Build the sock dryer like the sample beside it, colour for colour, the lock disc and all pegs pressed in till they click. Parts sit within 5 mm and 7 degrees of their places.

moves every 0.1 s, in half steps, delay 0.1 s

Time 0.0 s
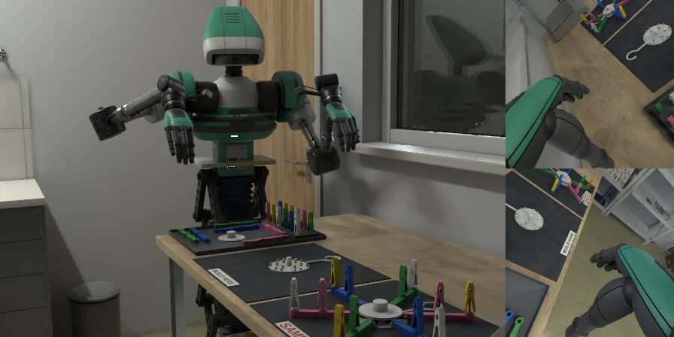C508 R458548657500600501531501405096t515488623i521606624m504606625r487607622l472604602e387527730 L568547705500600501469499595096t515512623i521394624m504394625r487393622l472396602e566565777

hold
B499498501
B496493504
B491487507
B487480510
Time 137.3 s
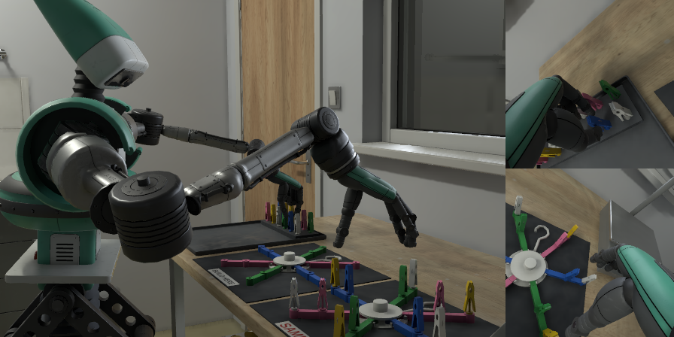C508 R556568499499600500599501516096t515488623i521606624m504606625r487607622l472604602e474543438 L531596694500600500410500457006t515468624i516439626m506456575r490460566l478461560e427528678

Lt500496500i501506500
Lt499496500i500506500
Lt500497499i500504499
Lt501493498i501508497m500500498r500500498l500500498
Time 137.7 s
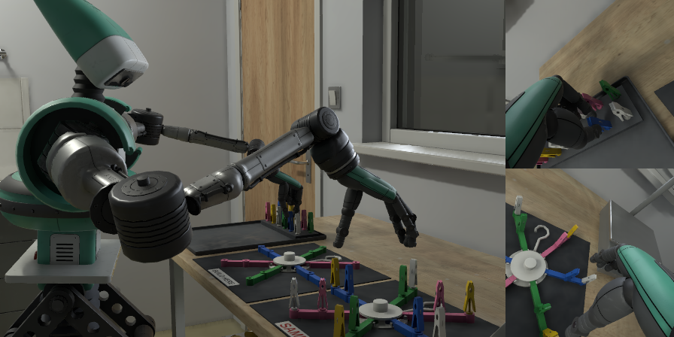C508 R556568499499600500599501516096t515488623i521606624m504606625r487607622l472604602e474543438 L531596694500600500410500457002t515467625i516443627m506456575r490460566l478461560e427527678

Lt501489496i502511495m500500497r500500497l501500497
Lt501488496i502511495m500500497
Lt501487496i502512496m500500497r500500497l501499497
Lm500500497r500500497
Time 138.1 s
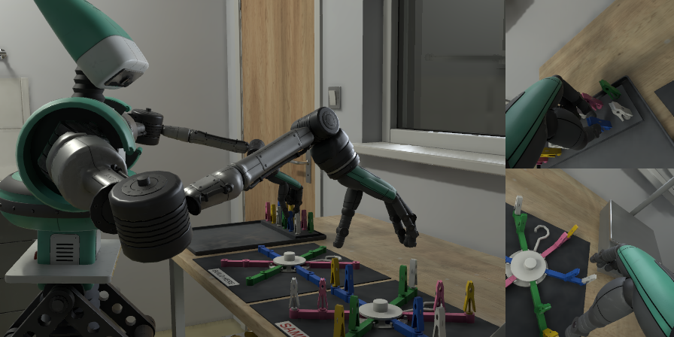C508 R556568499499600500599501516096t515488623i521606624m504606625r487607622l472604602e474543438 L531596694500600500410500457001t515466624i516444625m506456572r490460564l479461557e427528678

Lm500500497l500500498
Lm500500497r500500497l500500498
hold
L499496498t502480493i503520492m500500497r500500497l500499498
L499492498t504471487i506529485m500500497r499499498
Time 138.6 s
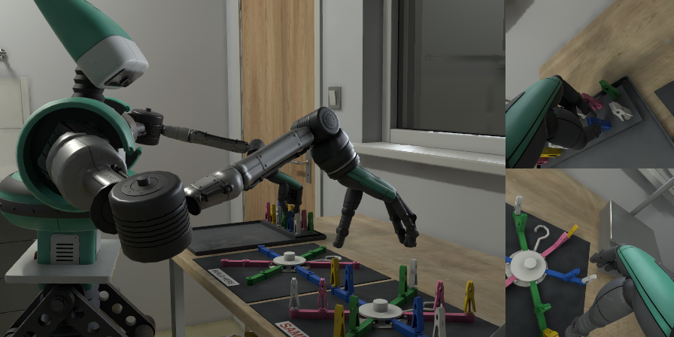C508 R556568499499600500599501516096t515488623i521606624m504606625r487607622l472604602e474543438 L531596694500600500410500457001t515466624i516444626m506456567r491460559l479460554e426527678

L500476500t504469486i506530484m500500497l500499498
L498454501i506530484m500499498r500499499
L498432496m500499498r500499498l500499499
L500414491l500499499
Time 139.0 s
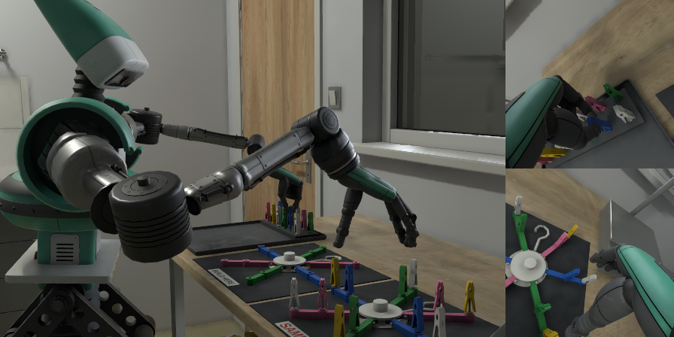C508 R556568499499600500599501516096t515488623i521606624m504606625r487607622l472604602e474543438 L531589694500600500410500457000t515465624i516444626m506455564r490459557l478459552e425527678

L501414475
L501430453
L504454425e505486497
Re500496500 L506478399e513484498
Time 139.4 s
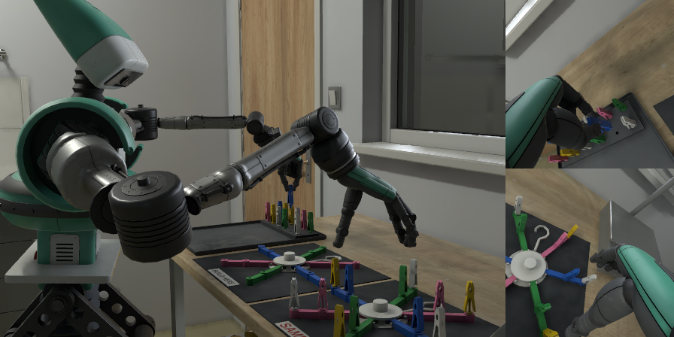C508 R556568499499600500599501516096t515488623i521606624m504606625r487607622l472604602e473543438 L532572686501600500410501457000t515465624i516444626m506455563r490458556l478458551e424524678

L508492383500502500500e524486495
L505502378e530490494
L507500377e536482491
L508500378
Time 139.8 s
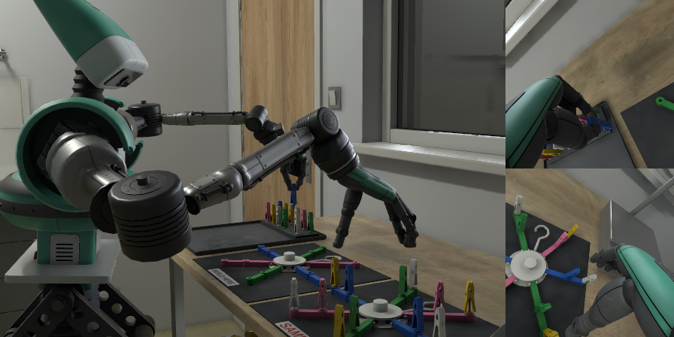C508 R556568499499600500599501516096t515488623i521606624m504606625r487607622l472604602e473543437 L533571661501600500410501457000t515465624i516444626m506455563r490458556l478458551e430521677

L506500379499502503500
L505500378
L507500377
L507498377e573472462
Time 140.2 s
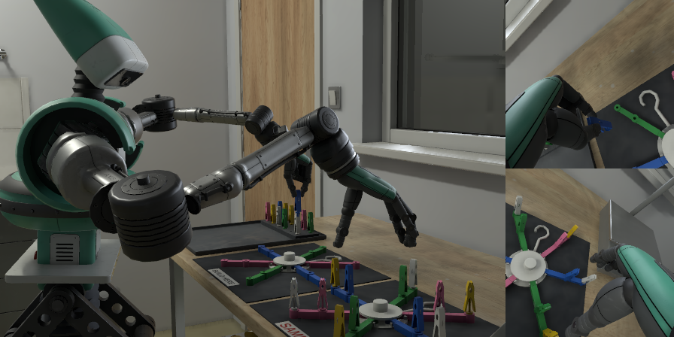C508 R556568499499600500599501516096t515488623i521606624m504606625r487607622l472604602e473543437 L534571634500600500409500458000t515465624i516444626m506455563r490458556l478458551e444517672

L505500378500502500500e574468455
L505500378e577476447
L507502381e576480441
L506508388498502501500e571488436
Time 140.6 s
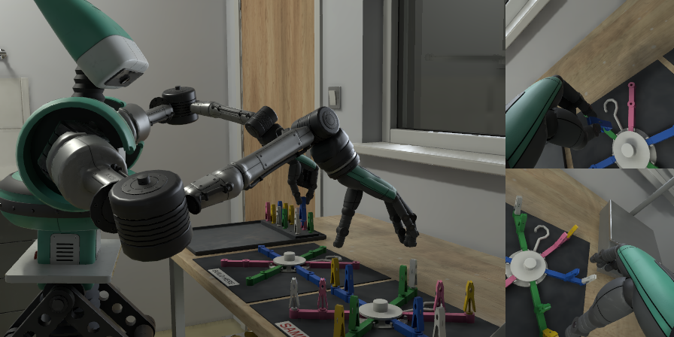C508 R556568499499600500599501516096t515488623i521606624m504606625r487607622l472604602e474543437 L536571608500600501409500459000t515465624i516444626m506455563r490458556l478458551e460511661

L506518403e558496445
L503542429e548508452
L501558457
L500570482
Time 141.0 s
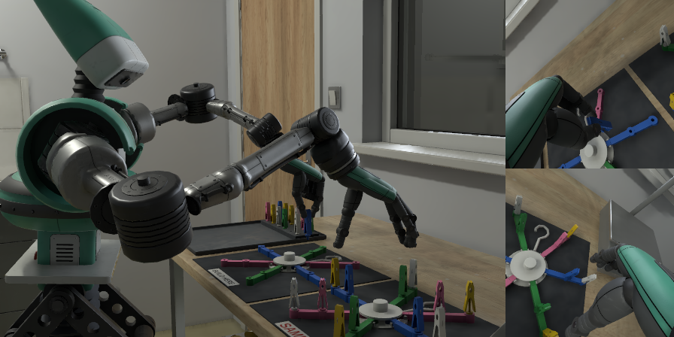C508 R556568499499600500599501516096t515488623i521606624m504606625r487607622l472604602e474543437 L537576590499600500409500459000t515465624i516444626m506455563r490458556l478458551e470511652

L500566496
L501548502
L501526502
hold
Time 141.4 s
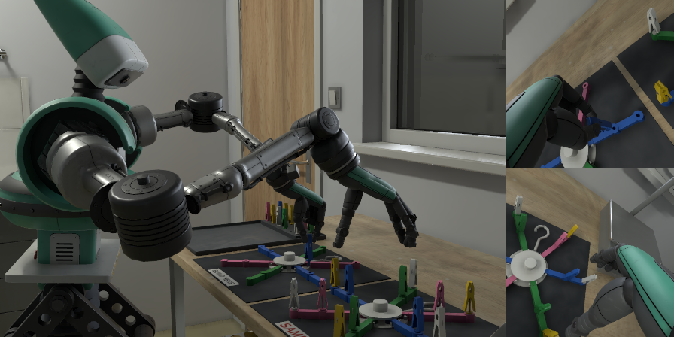C508 R556568499499600500599501516096t515488623i521606624m504606625r487607622l472604602e473542437 L537590588499600500409500460000t515465624i516444626m506455563r490458556l478458551e473518649

hold
L498500501
hold
L500500500500498500500
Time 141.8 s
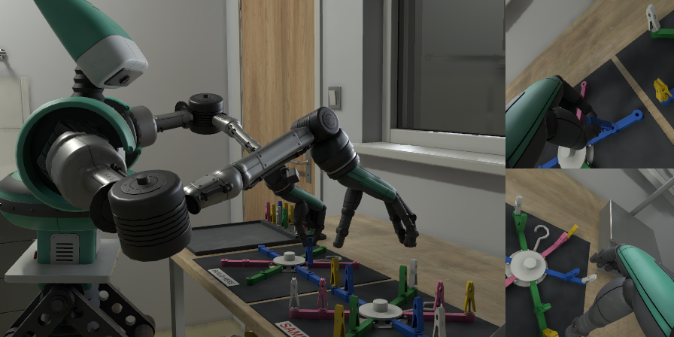C508 R556568499499600500599501516096t515488623i521606624m504606625r487607622l472604602e473542437 L537590587500600500409500460000t515465624i516444626m506455563r490458556l478458551e473518649

L502500499502494499500
L502500499502492499500t505469486r500499500
L502502499502490499500
L501506497
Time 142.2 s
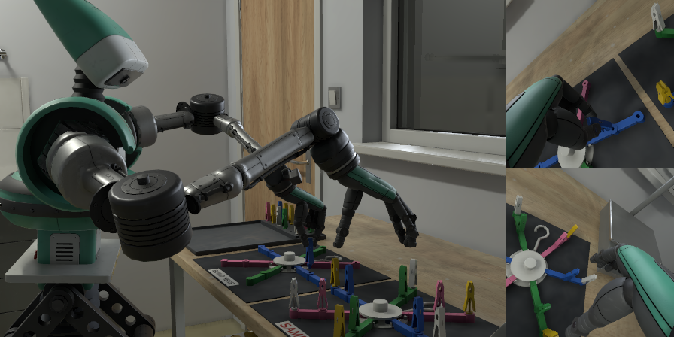C508 R556568499499600500599501516096t515488623i521606624m504606625r487607622l472604602e473542437 L538591587500600501410501455000t515465624i516444626m506455563r490458556l478458551e474518648

L500510500501496502500
L498512501
L500514500500500500500
L500514500e503502496
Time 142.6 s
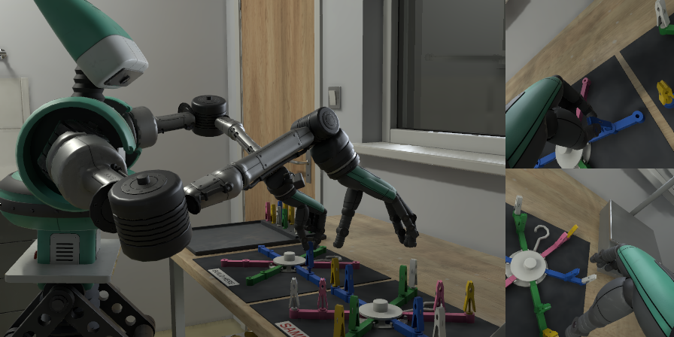C508 R556568499499600500599501516096t515488623i521606624m504606625r487607622l472604602e473542437 L538593587500600501412500453000t515465624i516444626m506455563r490457556l478458551e476519647

L500512500e504498494
L498510501
L498508501
hold
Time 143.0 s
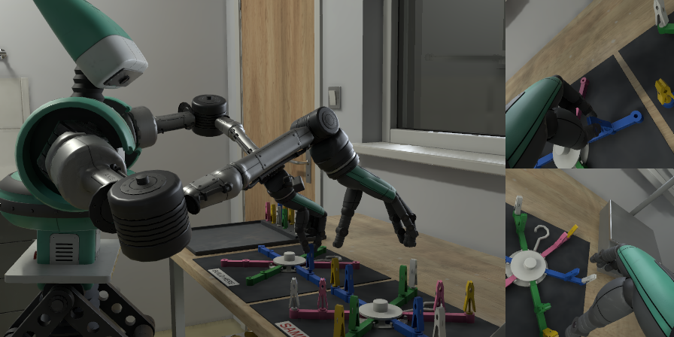C508 R556568499499600500599501516096t515488623i521606624m504606625r487607622l472604602e473542437 L538594587500600501412501453000t515465624i516444626m506455563r490457556l478458551e476519646

hold
L498516501
L498524501
L498526501
L499522503
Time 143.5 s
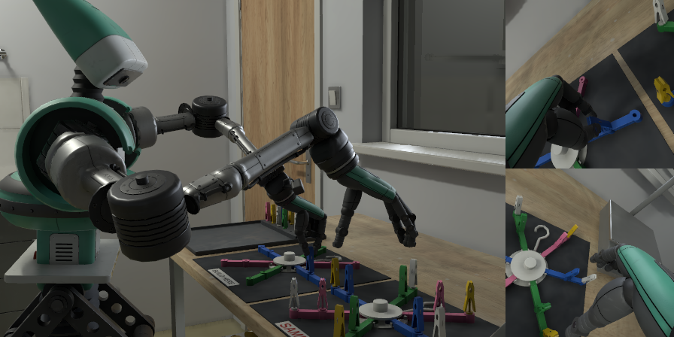C508 R555568499499600500599501516096t515488623i521606624m504606625r487607622l472604602e473542437 L538596587501600501412501453000t515465624i516444626m506455563r490457556l478458551e476520646

hold
Lt504470487i506531484
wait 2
L496518502t502484495i503516494
L498514501t501500500i501500500
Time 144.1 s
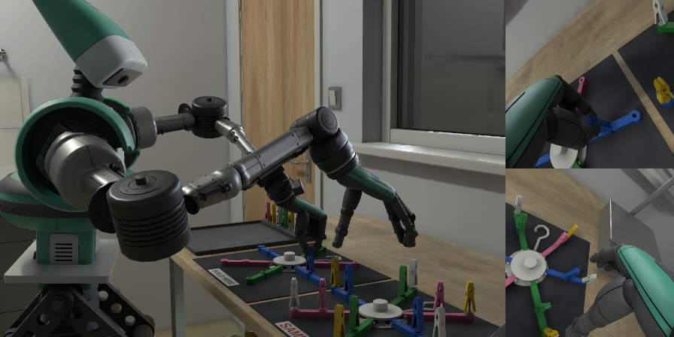C508 R555568499499600500599501516096t515488623i521606624m504606625r487607622l472604602e473543437 L538596587501600501412501453000t515464624i516444626m507455563r490457556l478458551e476520646

L498508501t500501500i500499500
L498502501t500501500i499499500
L500494500t500502499i499499499
L500490500t500502499i499498499
